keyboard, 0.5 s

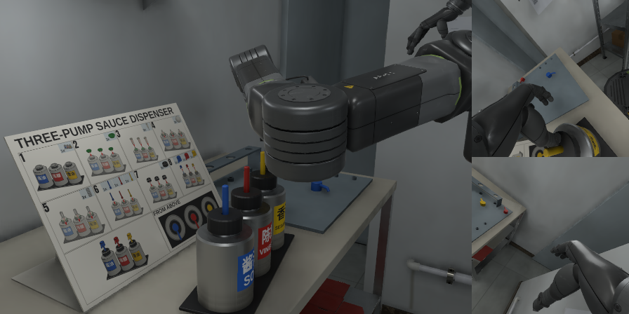R 622 51 1444, 0 100 0, -83 0 56, 96, tips 15 -12 123, 21 106 124, 4 106 125, -13 107 122, -28 104 102. L 92 254 873, 0 100 0, -47 0 -88, 65, tips 8 -6 124, 24 -86 126, 6 -85 126, -10 -40 66, -21 -40 59. Base. Camera 421, 0 27 96, 100 0 0

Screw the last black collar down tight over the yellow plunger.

R> d1 L> a28 f1 s33 x5 thumb 6 -2 0 B 0 0 -0.1
